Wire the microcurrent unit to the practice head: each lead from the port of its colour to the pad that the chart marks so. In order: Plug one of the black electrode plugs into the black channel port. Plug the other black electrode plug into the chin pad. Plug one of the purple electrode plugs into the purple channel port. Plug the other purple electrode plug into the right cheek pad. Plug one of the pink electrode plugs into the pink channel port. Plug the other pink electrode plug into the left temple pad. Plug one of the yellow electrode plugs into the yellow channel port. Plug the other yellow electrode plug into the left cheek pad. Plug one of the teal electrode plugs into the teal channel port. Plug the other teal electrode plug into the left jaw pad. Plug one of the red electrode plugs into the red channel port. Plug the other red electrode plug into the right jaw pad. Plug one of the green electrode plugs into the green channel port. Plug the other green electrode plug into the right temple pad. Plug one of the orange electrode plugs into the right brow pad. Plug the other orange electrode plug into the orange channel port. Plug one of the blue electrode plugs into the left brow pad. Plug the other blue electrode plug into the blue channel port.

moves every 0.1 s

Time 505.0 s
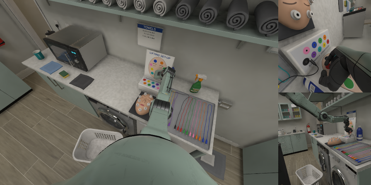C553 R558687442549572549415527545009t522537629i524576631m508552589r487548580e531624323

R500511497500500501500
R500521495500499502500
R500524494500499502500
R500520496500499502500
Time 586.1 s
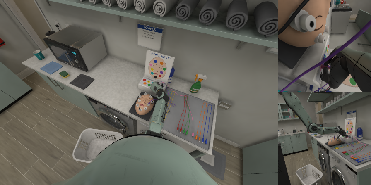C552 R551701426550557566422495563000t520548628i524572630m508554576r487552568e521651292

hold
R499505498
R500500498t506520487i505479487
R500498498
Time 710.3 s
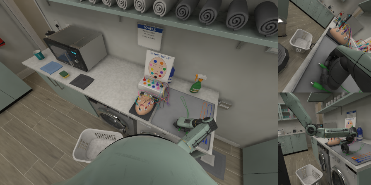C553 R586723334503600502416502554000t522543628i525569630m508552586r487548576e543651273

R500494500m500500496r500500497
R500491500i500497499m500500496r500500497
R500489500i500496499m500500496r500501497
R500489500m500500496r500501497
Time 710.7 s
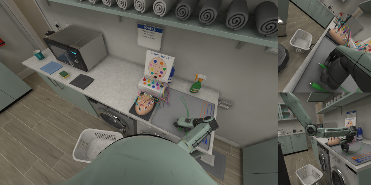C553 R586720334504600502416502554000t522543628i525569630m508552581r487548572e543652272

R500490500m500500496r500501497
R500494500
Rt501504498m500501498r500501498
hold
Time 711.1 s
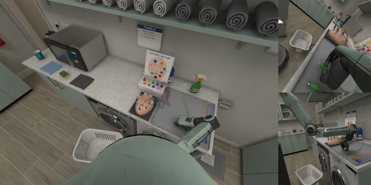C553 R586717334504600502416502554000t522543628i524568630m508552577r487550569e543652272

hold
R495487509503500498500t501509496i502491496m500501501r500501500
R489473520506500497500t502516492i503485491r500501501
R483470529507500496500t503521488i504481488r500501500
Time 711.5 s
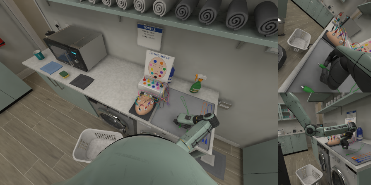C553 R584711339506600506416502554000t522544628i526567630m508554577r487551569e540653272

R480472535508501495500m500500499
R480473538509501495500t504520489i503481487r500500499
R479475539509500495500
R479477540509501495500m500500499
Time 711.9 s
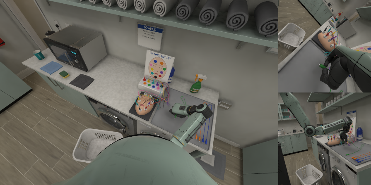C553 R575699356514597518416502555000t522545628i525568630m508554577r487551568e534654274

R479478540510501495500r500501499
R479479540510500495500
R478480541509500495500
R478480542509501495500
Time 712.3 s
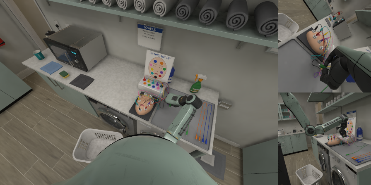C553 R566689374522593531417501556000t522545628i525568630m508554576r487552567e530654278

R478481543510501495500
R479483542510500495500
R478484542510500495500
R478485543510501495500
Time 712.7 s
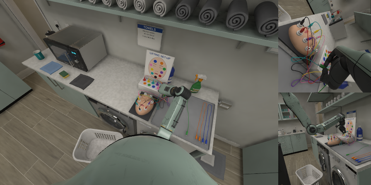C553 R556681394529585543418500557000t522545628i525568630m508554576r487552567e527653284

R478487544509501494500
R477489544509500494500
R477490545510500495500
R478493545510501495500
